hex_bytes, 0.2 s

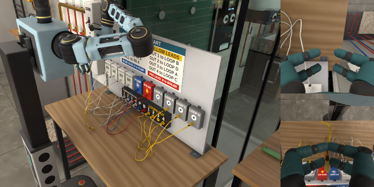R -187 373 1070, -24 95 -18, -63 -2 78, 0, tips 19 -4 108, 19 6 108, -19 11 107, -19 -11 107. L -398 680 1509, 4 100 2, -62 0 78, 24, tips 19 20 109, 19 -20 109, -19 -20 109, -19 20 109. Base. Camera 884, 0 49 87, 100 -1 0

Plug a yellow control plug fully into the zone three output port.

68E64196D8097D3810FFF8008008008008008008008008008008008008027FC7FE800800800C96800800800800800800800800800800800800800800800
